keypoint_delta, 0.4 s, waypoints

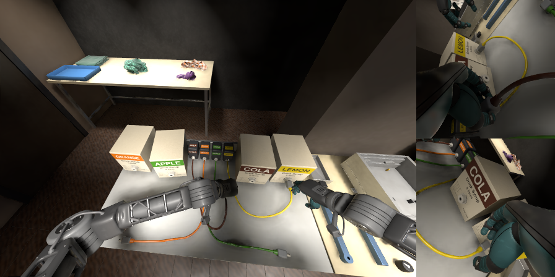R 375 583 192, 19 98 7, -41 1 91, 41, tips 16 19 124, 23 75 125, 6 75 125, -10 40 66. L 70 611 235, -8 92 39, -99 -1 -17, 20, tips 14 -29 124, 24 -63 126, 6 -64 125, -10 -43 56. Base. Camera 763, 0 75 66, 100 0 0

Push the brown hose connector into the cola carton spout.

R500500500498500504502500495t500500500i500500500m500500500r500501499 L608544502538502508510500492t504473490i498515495m500514494r500500500
